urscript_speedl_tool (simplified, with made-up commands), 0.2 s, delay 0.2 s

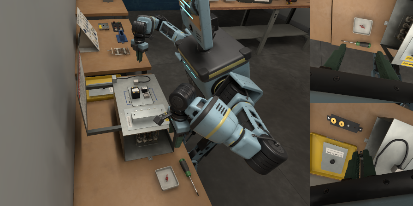R -60 669 1185, 1 100 0, 73 -1 -68, 10. L 115 622 508, 0 100 1, -26 -1 97, 64. Base. Camera 1715, 4 66 75, 100 -6 0

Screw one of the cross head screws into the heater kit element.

right: speedl(in_tool([-0.160, 0.225, -0.005, -0.01, -0.01, -0.73]), a=5)
right: rq_move(255)
left: speedl(in_tool([0.000, 0.000, 0.000, 0.00, 0.00, 0.00]), a=5)
left: rq_move(107)
set_base([0.000, 0.000, 0.00])
